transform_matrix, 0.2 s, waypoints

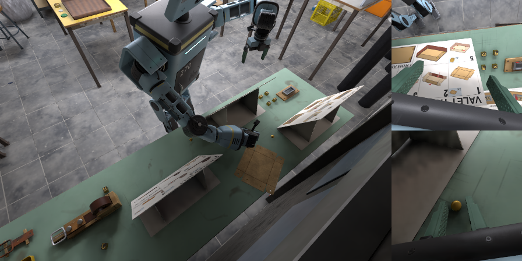R 497 39 816, -20 73 -65, 96 27 1, 32. L 339 255 1129, 0 0 -100, 64 77 0, 110. Base. Camera 567 -706 1795, -28 47 -83, 83 55 3
right matrix: -0.184 0.963 -0.197 0.497 0.626 0.269 0.732 0.039 0.758 0.012 -0.652 0.816; gripper: 0.032
left matrix: -0.766 0.643 -0.004 0.339 0.643 0.766 -0.001 0.255 0.002 -0.004 -1.000 1.129; gripper: 0.110
base: 0.000 0.000 0.000

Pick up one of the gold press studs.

right matrix: -0.180 0.962 -0.207 0.497 0.617 0.274 0.738 0.041 0.766 0.005 -0.642 0.817; gripper: 0.029
left matrix: -0.769 0.639 -0.006 0.339 0.639 0.769 -0.003 0.256 0.003 -0.007 -1.000 1.128
